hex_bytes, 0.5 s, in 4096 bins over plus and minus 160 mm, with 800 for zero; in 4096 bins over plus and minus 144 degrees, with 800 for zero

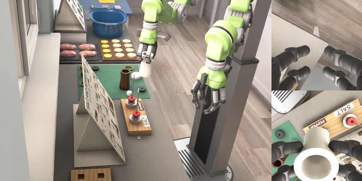R 95 620 1292, 0 100 0, -31 0 -95, 33, tips 18 -25 130, 18 24 130, -18 24 130, -18 -24 130. L 284 599 926, 0 100 0, 60 0 -80, 21, tips 18 18 147, 18 -18 147, -18 -18 146, -18 18 147. Base. Camera 887, 4 51 86, 100 -8 0

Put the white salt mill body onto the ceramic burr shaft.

843D507187FF8037ACDB28008008008008008008008008008008008007FB802803800800800D50800800800800800800800800800800800800800800800
